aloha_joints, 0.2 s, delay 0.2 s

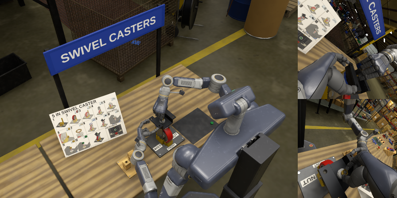R joints 18 88 -82 68 120 -84 -71, 472 8 209, 1 0 -100, -50 87 0, 5, tips 16 33 124, 15 62 125, 7 45 63, -10 43 56, -22 42 51. L joints 87 36 -98 104 112 -37 20, 469 89 204, 2 -100 0, -100 -2 10, 70, tips 15 -4 124, 24 -89 126, 7 -89 125, -10 -40 66, -21 -39 59. Torso joints 571. Base. Camera -310 731 1472, 55 -43 -72, -63 -78 -1
[1.525, 0.630, -1.702, 1.807, 1.948, -0.639, 0.347, 0.73, 0.015, -0.004, 0.124, 0.024, -0.089, 0.126, 0.007, -0.089, 0.125, -0.010, -0.040, 0.066, -0.021, -0.039, 0.059, 0.316, 1.544, -1.435, 1.179, 2.100, -1.460, -1.239, 0.06, 0.016, 0.033, 0.124, 0.015, 0.062, 0.125, 0.007, 0.045, 0.063, -0.010, 0.043, 0.056, -0.022, 0.042, 0.051, 0.571, 0.000, 0.000, 0.000]

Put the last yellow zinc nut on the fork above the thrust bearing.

[1.524, 0.630, -1.702, 1.807, 1.948, -0.638, 0.348, 0.72, 0.015, -0.005, 0.124, 0.024, -0.089, 0.126, 0.007, -0.089, 0.125, -0.010, -0.041, 0.066, -0.021, -0.039, 0.059, 0.459, 1.576, -1.494, 1.417, 2.002, -1.163, -0.790, 0.00, 0.016, 0.046, 0.120, 0.017, 0.049, 0.121, 0.007, 0.045, 0.063, -0.011, 0.043, 0.056, -0.022, 0.042, 0.051, 0.572, 0.000, 0.000, 0.000]
